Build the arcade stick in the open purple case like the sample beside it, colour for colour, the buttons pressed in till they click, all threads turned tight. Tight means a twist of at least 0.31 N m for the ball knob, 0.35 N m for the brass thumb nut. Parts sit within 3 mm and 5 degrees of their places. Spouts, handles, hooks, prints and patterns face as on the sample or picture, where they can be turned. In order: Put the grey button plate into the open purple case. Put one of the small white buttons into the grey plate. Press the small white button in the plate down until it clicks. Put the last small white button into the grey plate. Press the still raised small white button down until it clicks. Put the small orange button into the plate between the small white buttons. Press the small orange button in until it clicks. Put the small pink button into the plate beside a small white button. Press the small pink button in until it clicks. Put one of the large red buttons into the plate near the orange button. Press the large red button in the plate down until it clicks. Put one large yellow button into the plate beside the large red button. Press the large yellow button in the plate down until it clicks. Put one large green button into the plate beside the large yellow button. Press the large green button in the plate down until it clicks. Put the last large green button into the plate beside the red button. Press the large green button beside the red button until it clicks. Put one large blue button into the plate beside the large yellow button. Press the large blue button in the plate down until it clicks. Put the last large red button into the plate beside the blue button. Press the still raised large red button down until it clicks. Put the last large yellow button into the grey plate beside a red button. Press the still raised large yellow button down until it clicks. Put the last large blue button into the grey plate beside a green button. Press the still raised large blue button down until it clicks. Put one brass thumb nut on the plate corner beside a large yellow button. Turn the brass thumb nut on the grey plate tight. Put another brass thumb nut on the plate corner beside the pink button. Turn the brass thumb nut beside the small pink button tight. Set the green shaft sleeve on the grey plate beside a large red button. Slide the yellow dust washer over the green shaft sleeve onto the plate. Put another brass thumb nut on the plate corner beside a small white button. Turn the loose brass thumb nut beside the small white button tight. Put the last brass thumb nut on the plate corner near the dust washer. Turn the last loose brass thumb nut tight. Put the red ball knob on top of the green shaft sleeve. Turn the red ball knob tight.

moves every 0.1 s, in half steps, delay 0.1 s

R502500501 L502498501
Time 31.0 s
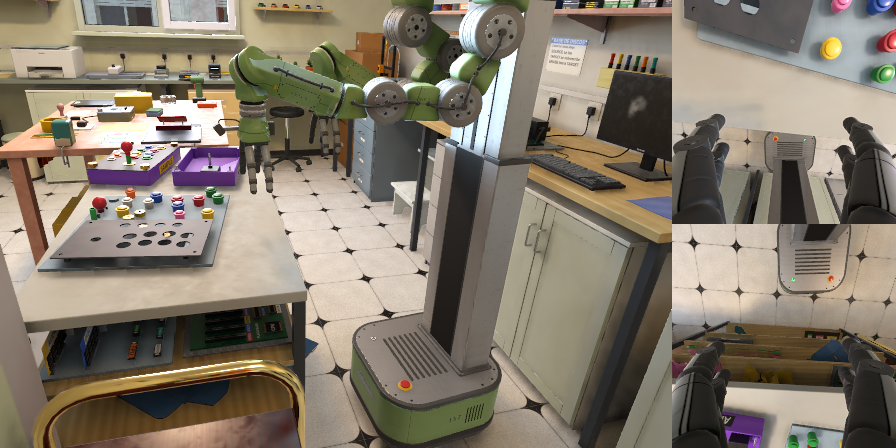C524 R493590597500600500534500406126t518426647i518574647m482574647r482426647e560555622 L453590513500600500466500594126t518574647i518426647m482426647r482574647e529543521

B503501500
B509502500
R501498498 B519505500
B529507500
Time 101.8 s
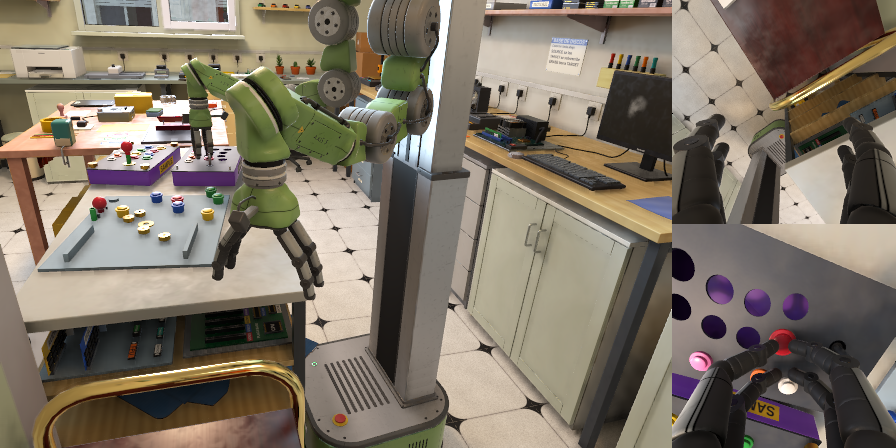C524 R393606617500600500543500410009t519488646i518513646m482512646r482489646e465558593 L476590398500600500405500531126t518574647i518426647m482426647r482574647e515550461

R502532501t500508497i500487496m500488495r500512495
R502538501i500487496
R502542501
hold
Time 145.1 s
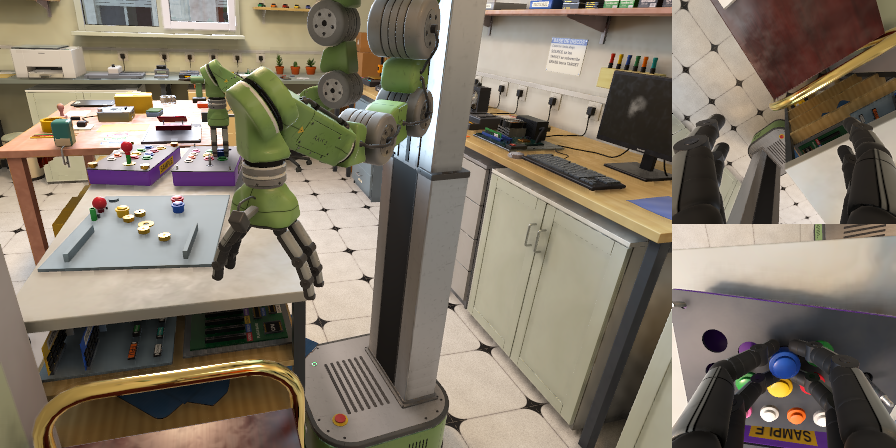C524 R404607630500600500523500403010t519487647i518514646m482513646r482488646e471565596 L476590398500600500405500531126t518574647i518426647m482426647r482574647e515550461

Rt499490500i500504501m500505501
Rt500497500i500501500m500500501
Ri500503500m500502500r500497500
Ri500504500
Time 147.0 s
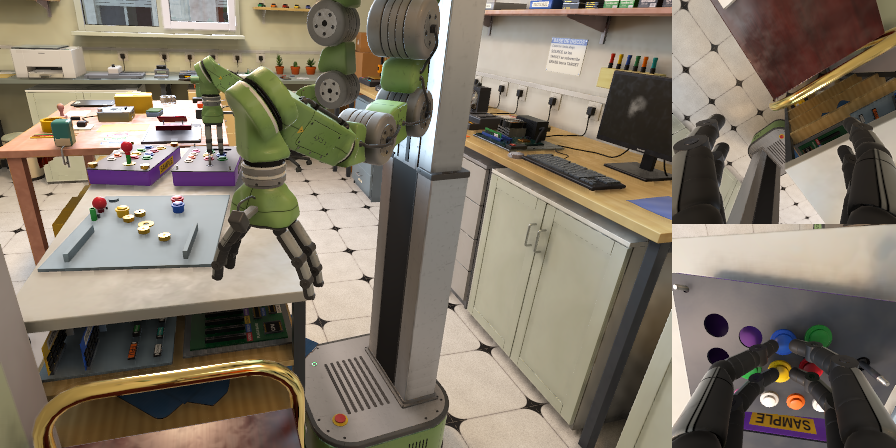C524 R400605629500600500523500403011t519487647i518514647m482513646r482486646e467563597 L476590399500600500405500531126t518574647i518426647m482426647r482574647e515550461

R502510501t500503499i500495499m500496499r500505499
R502520501t500506498i500492497m500493497r500508497
R502528501t500508497i500487495m500488495r500512495
R502536501i500488495r500509496
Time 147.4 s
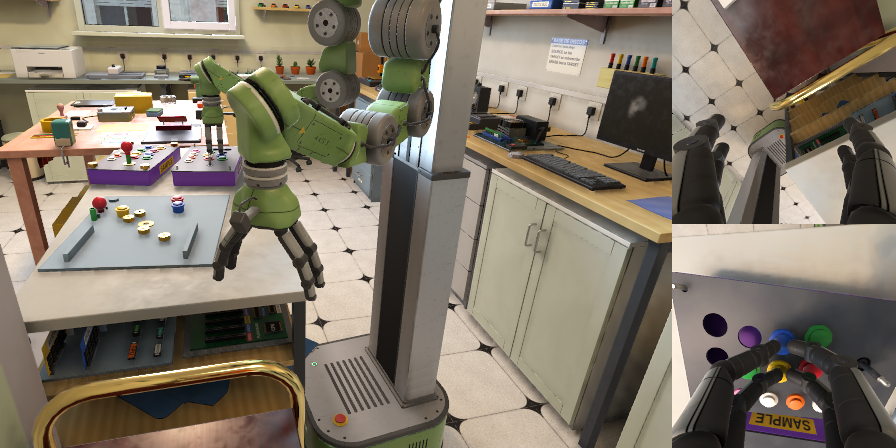C524 R400605629500600501523501403007t519489646i518512646m482507644r482492644e467564597 L477590398500600500405500531126t518574647i518426647m482426647r482574647e515550461

R502542501m500493497
R504546502i500488496
R504548502
hold
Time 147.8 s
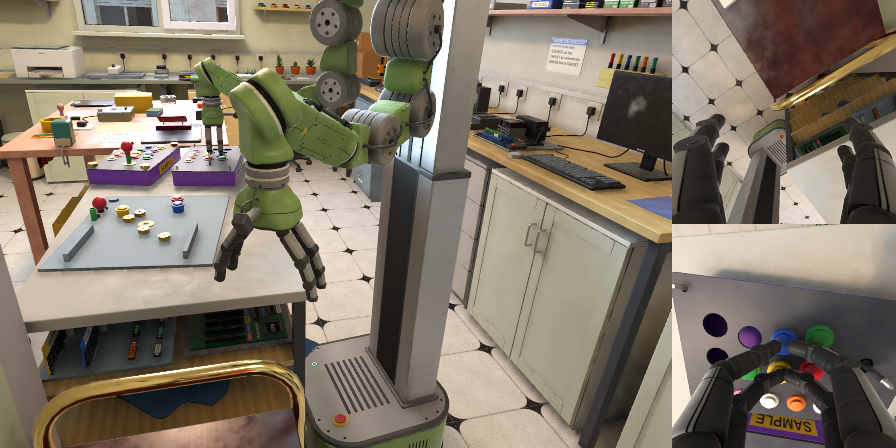C524 R400606629500600502522502403006t519490645i518512644m482506644r482494644e467564597 L477590398500600500405500531126t518574647i518426647m482426647r482574647e515550461

hold
R503532499
R503514497
R502490481496508500500t500502499i500493498m500499499r500501499
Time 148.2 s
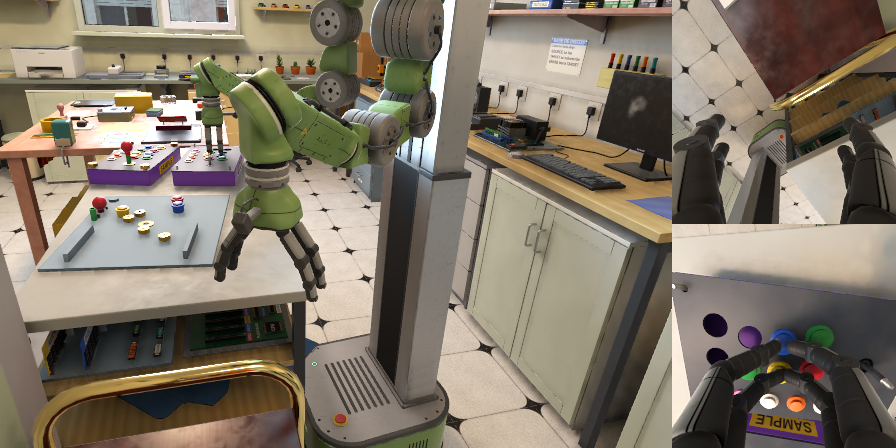C524 R400606629500600502522502403003t519490645i518509644m482506644r482494644e466564597 L477590398500600500405500531126t518574647i518426647m482426647r482574647e515550461

R500464454497520503500t500494501i500509503m500508502r500491502
R497446420498538504500t500488502i500517504m500515503r500485503
R497444394499552502500t500488502i500516504m500515503r500486503
R494462376498560499500i500511502
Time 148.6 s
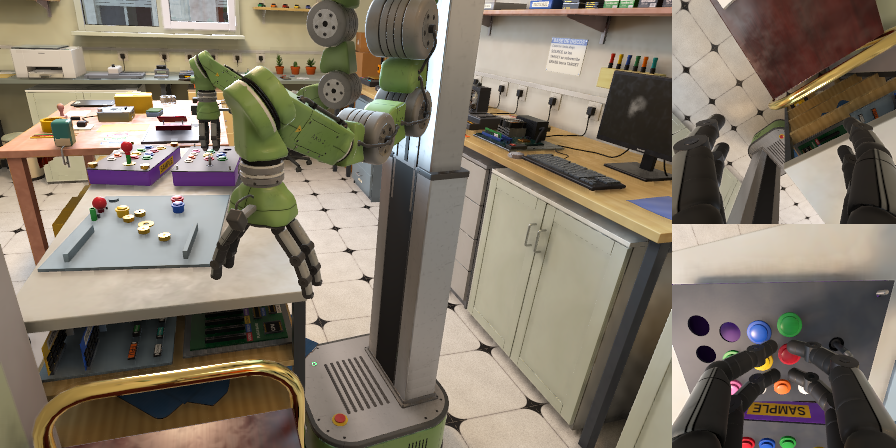C524 R399599618500600501504501400015t519483646i518514646m482515646r482485646e468562594 L476590399500600500405500531126t518574647i518426647m482426647r482574647e515550461

R492482371498562499500m500505500
R488504371498564499500
R487516373497566501500
R489526373497564501500
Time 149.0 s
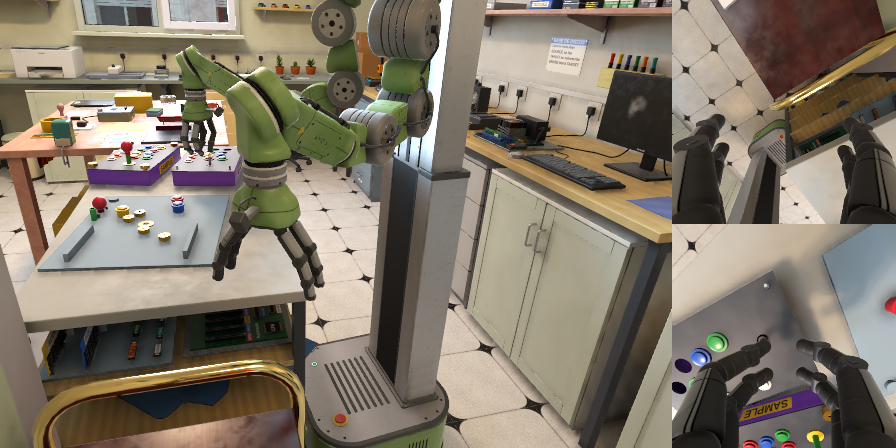C524 R397596591500600501461501408028t519478647i518522647m482522646r482479647e469561586 L476590398500600500405500531126t518574647i518426647m482426647r482574647e515550461

R492528372497564501500
R492530371498564499500
R492528372498564499500
R492526386497556501500
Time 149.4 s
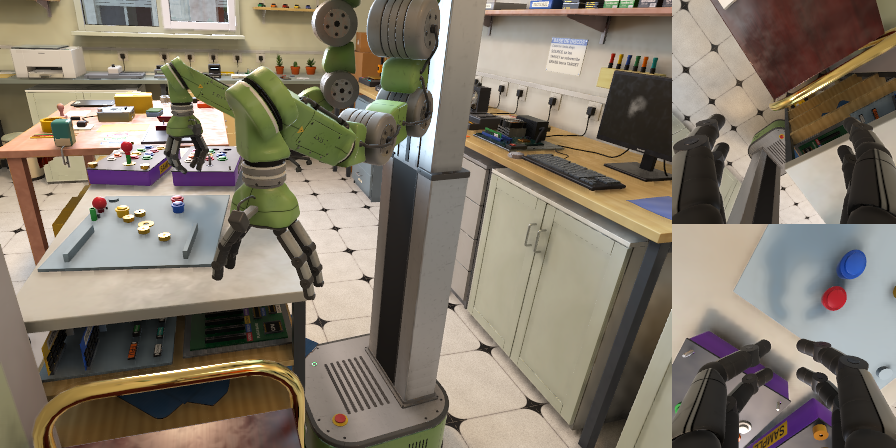C524 R395602565501600501424501435028t519478647i518522647m482522646r482479647e467567578 L476590398500600500405500531126t518574647i518426647m482426647r482574647e515550461

R492524401497548501500
R496522424497538501500
R497516446497528501500
R499512471499516502500
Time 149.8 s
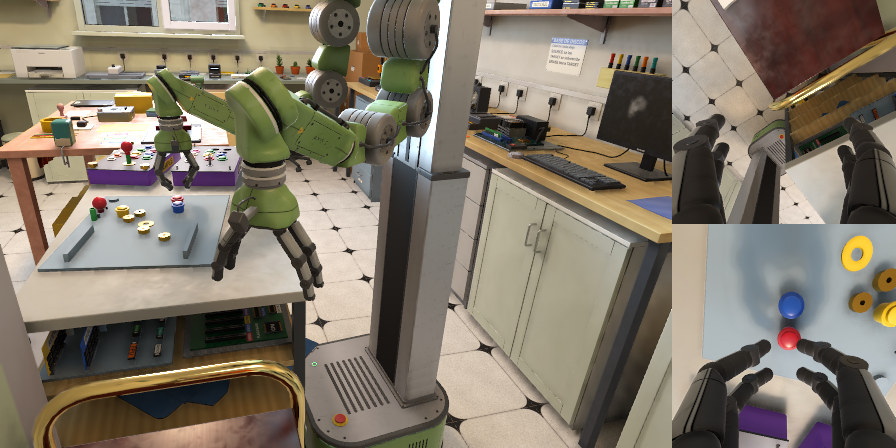C524 R394607546501600501407501462028t519478647i518522647m482522646r482479647e462572570 L476590398500600500405500531126t518574647i518426647m482426647r482574647e515550461

R500508489
hold
R501500503498500499500
hold
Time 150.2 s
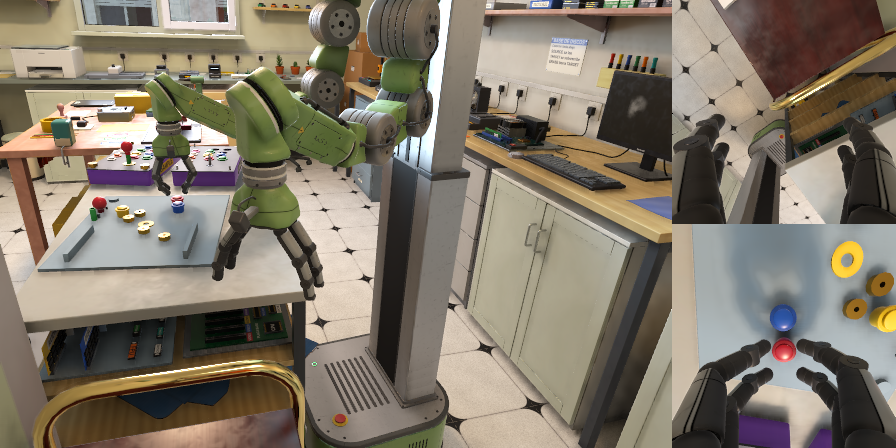C524 R394609543500600501406500467028t519478647i518522647m482522646r482479647e461573568 L476590398500600500405500531126t518574647i518426647m482426647r482574647e515550461

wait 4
R501498503
Re512468503
Re512468503
hold
hold
R503508503
R503516503
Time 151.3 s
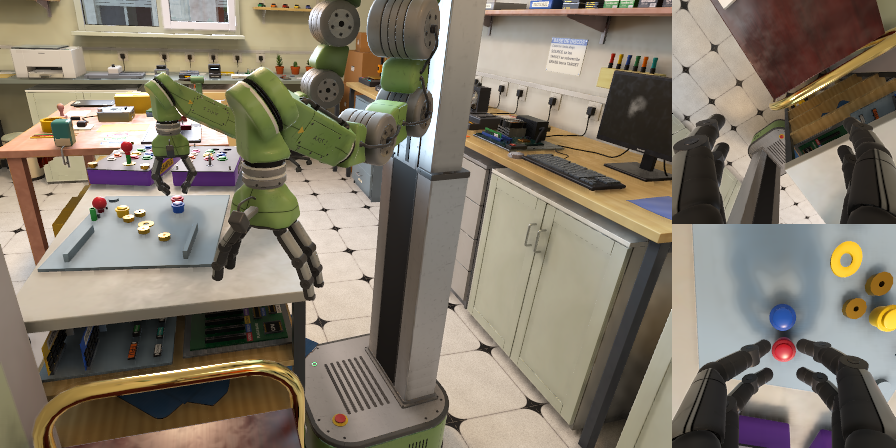C524 R394609543500600500406500467028t519478647i518522647m482522646r482479647e461573569 L476590398500600500405500531126t518574647i518426647m482426647r482574647e515550461

R501526503
R502530501
R502526501
R502520501t500503500i500496500m500498500r500503500
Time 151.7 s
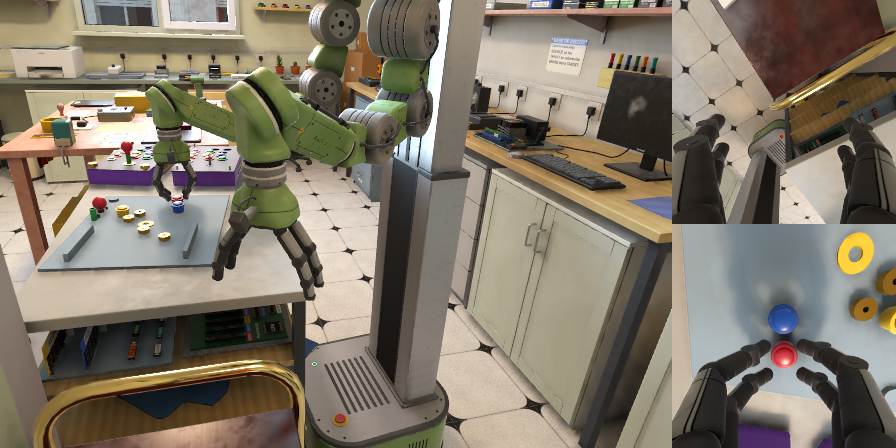C524 R394615543501600500406501467028t519478647i518522647m482522646r482479647e462576569 L476590398500600500405500531126t518574647i518426647m482426647r482574647e515550461

R501514503t500509500i500491500m500492500r500505500
R501508503t500508500i500492500m500489500r500505500
Rm500494500r500506500
Rt500504500i500495500m500495500r500506500
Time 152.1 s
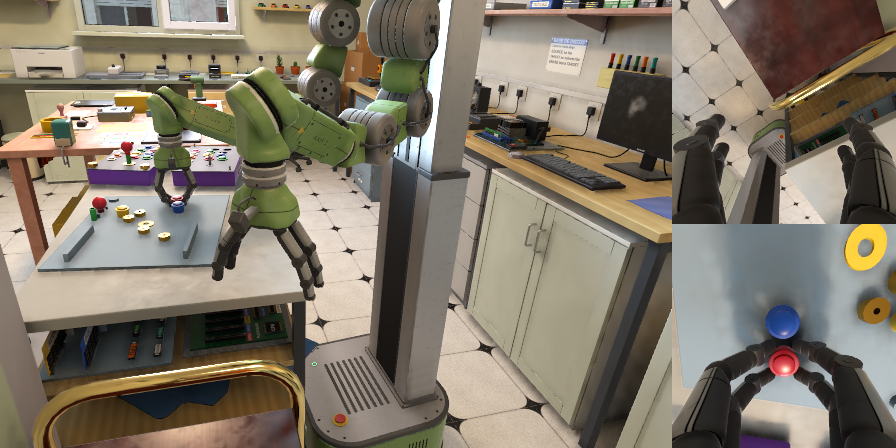C524 R394617543501600500406501467015t519485647i518516647m482517647r482482647e463577569 L476590398500600500405500531126t518574647i518426647m482426647r482574647e515550461

Rm500497500r500505500
Rt500503498i500495498m500495498r500504498
Rt500506497i500491496m500491496r500508496
Ri500491495m500491496
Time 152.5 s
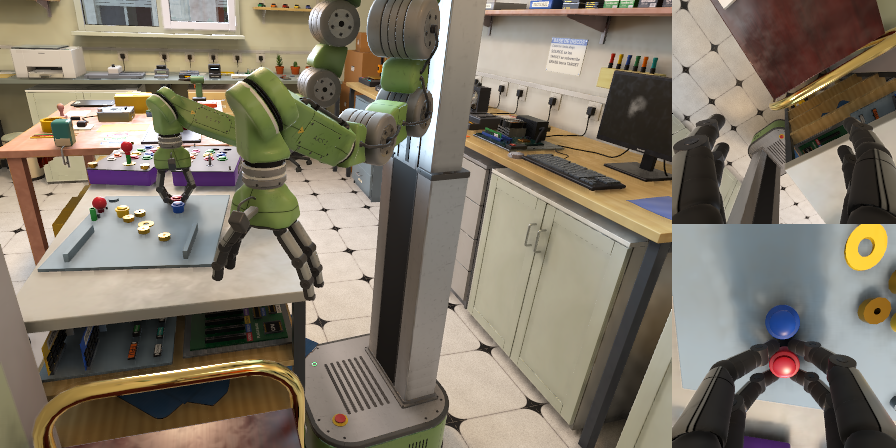C524 R394618543501600500406500467008t519488647i518512647m482512647r482488647e463577569 L476590398500600500405500531126t518574647i518426647m482426647r482574647e515550461

Ri500493497m500493497r500506497
R503484503i500494498m500493498
R502468510500498500500t499504499
R504458532499488502500
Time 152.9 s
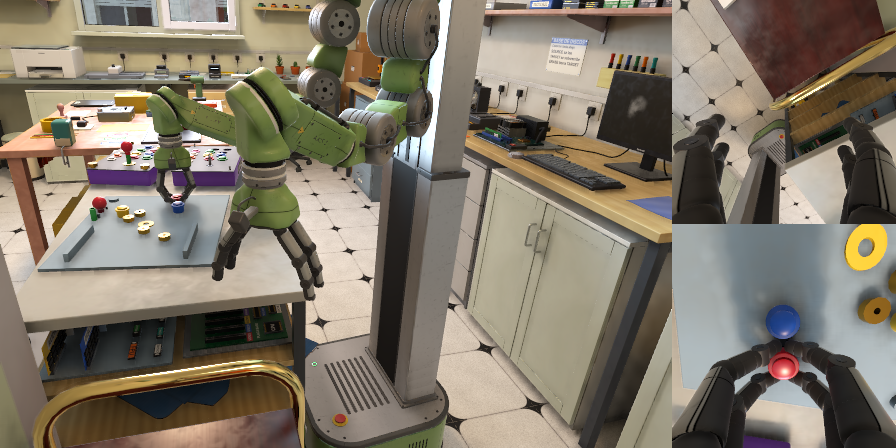C524 R394617544500600500406500467002t519491645i518509645m482510645r482490645e463576569 L476590398500600500405500531126t518574647i518426647m482426647r482574647e515550461

R508456558500478500500r500506498
R512456588500466500500t500505498i500493497m500493497r500507498
R514458608501456498500i500492496m500491496r500508497
R515460622501452498500t500507497i500491496m500490495r500509496
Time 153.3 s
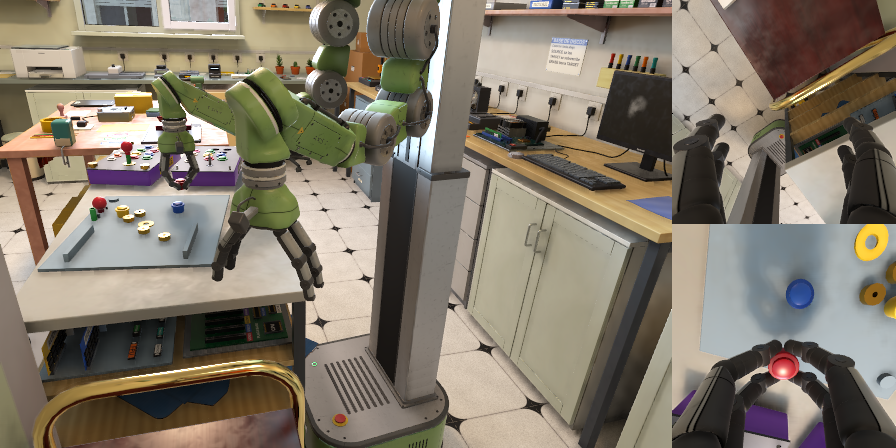C524 R395608554500600500411499453001t519491646i518508645m482509645r482490645e464573573 L476590398500600500405500531126t518574647i518426647m482426647r482574647e515550461

R516460624500450500500i500490496m500489496r500510496
R516460624502450501500
R514462624503450499500m500490496
R514466626503450499500
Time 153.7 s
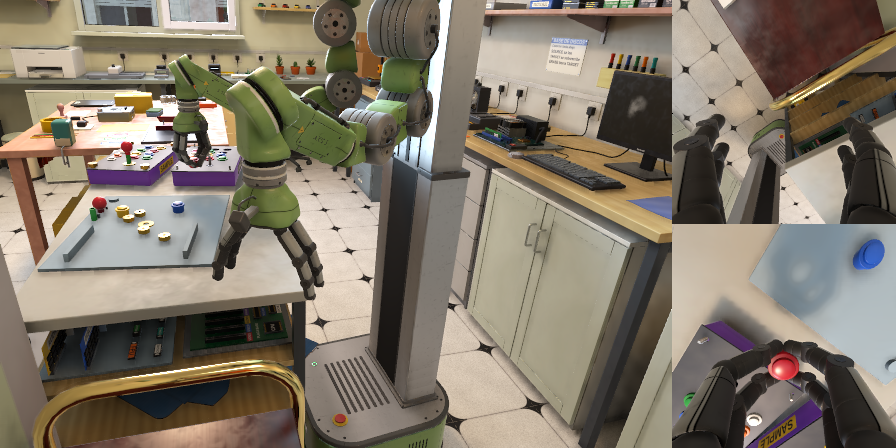C524 R398600579499600499433499426000t519492645i518507645m482508645r482490645e470565581 L476590398500600500405500531126t518574647i518426647m482426647r482574647e515550461

R515474628503448499500
R517490629503448499500
R517506629500448500500
R515520628500448500500i500492497m500491496r500508497
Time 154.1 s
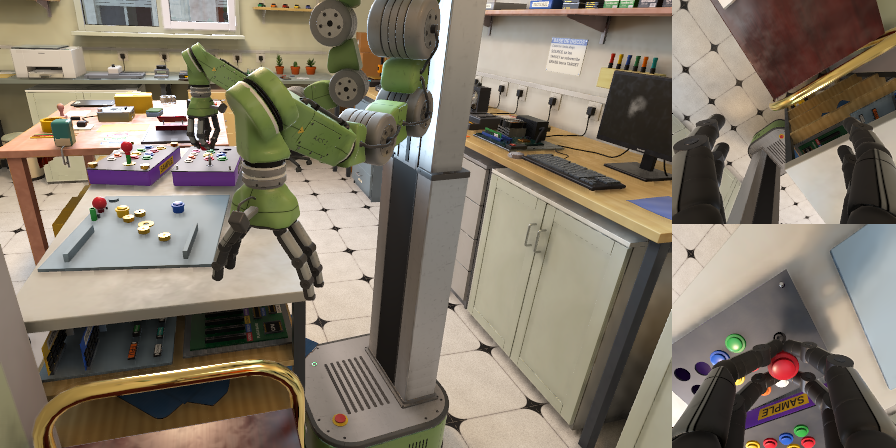C524 R400594604500600500463500407000t519492645i518507645m482508645r482490645e471558589 L476590398500600500405500531126t518574647i518426647m482426647r482574647e515550461

R516528626502450501500t499505498
R514530615502456501500m500492497
R513528597502462501500i500493497
R509528571502470501500
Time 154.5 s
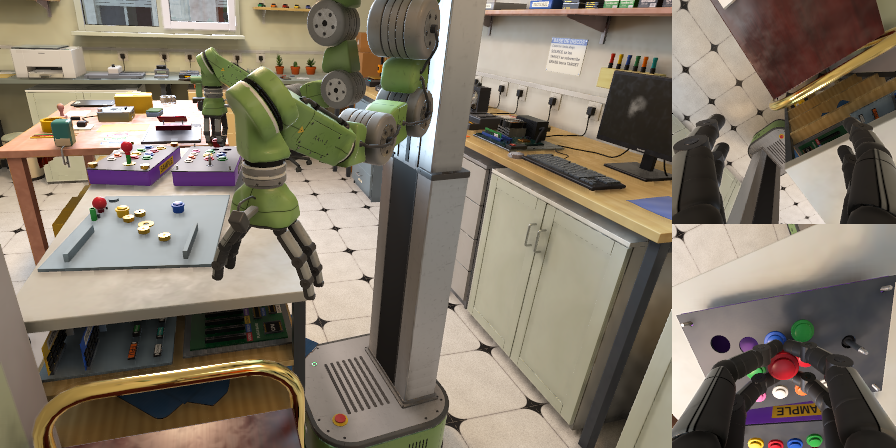C524 R403599630500600499497499400000t519492645i518507645m482508645r482490645e469558597 L476590399500600500405500531126t518574647i518426647m482426647r482574647e515550461

R506528546504480502500m500493497r500507497
R503520523t500504499i500494498r500507498
R503512508502498501500t500503499i500496499m500495498r500505499
R502504501t500502499i500497499m500496498r500503499
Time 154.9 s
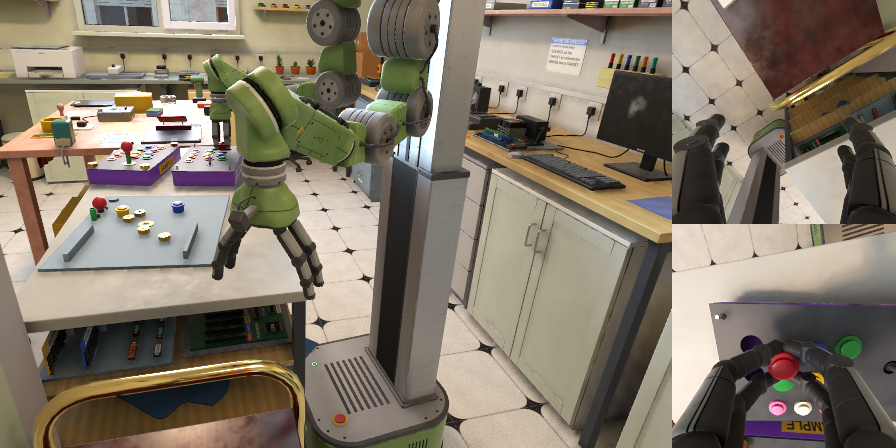C524 R404605640500600500512500401000t519491645i518507645m482508645r482490645e468559601 L476590399500600500405500531126t518574647i518426647m482426647r482574647e515550461

Rt499502499i500498499m500497499r500503499
hold
hold
hold
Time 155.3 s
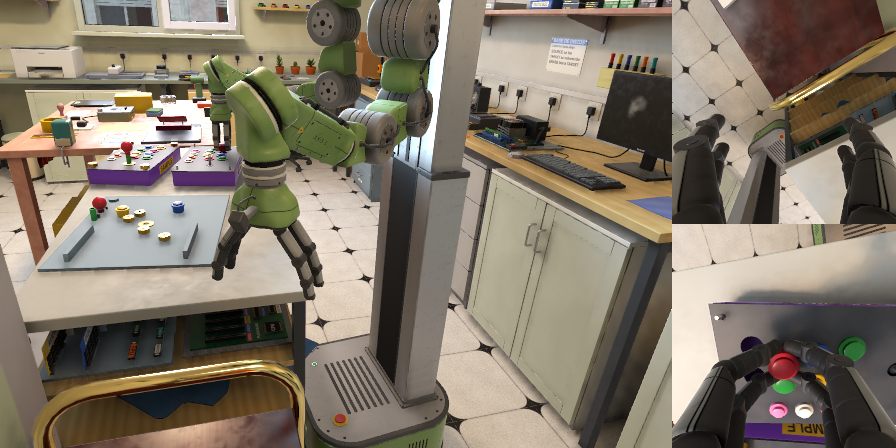C524 R404606641500600500512500401001t519491646i518508645m482509646r482490646e468559601 L476590398500600500405500531126t518574647i518426647m482426647r482574647e515550461

hold
hold
R503498499
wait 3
R501500498
R501502498
R503504499
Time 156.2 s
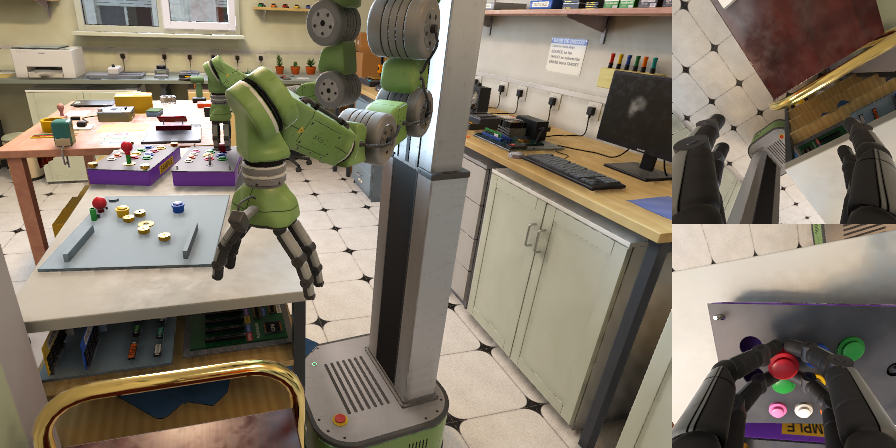C524 R404606640500600500512500401001t519491646i518508645m482509646r482490646e468559601 L476590399500600500405500531126t518574647i518426647m482426647r482574647e515550461

R503506499r500503499
R503508499t500499500i500501500m500500499r500500499
R502506501t500493501i500507501m500506501r500495501
Rt500490501i500511501m500510501r500491501
